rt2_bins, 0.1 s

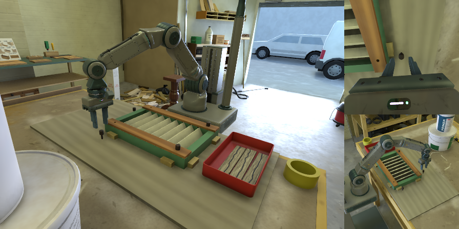R 656 -113 88, 0 0 -100, 100 0 0, 38. Base. Camera 1097 546 463, -76 -52 -40, -58 81 4

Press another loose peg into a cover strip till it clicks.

0 128 128 128 128 128 128 167 128 128 128
